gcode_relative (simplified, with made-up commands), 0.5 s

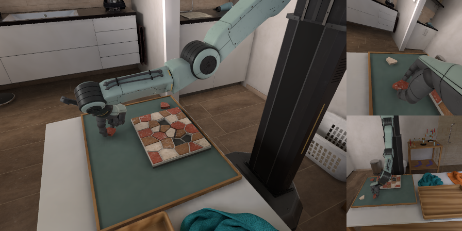R 711 -100 47, 16 -15 -98, -65 -76 1, 16, tips 20 31 149, 20 81 150, 8 52 81, -13 49 72. Base. Camera 712 590 554, -30 -77 -57, -93 37 -1

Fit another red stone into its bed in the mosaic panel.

G91 G1 X-23.4 Y1.4 Z7.8 A-0.4 B0.3 C15.2 S0.8
M100 (thumb) 0.7 6.1 -1.9
M100 (index) 0.9 -6.1 -1.8
M100 (middle) 0.1 2.3 -4.3
M100 (ring) 0.0 1.5 -3.7
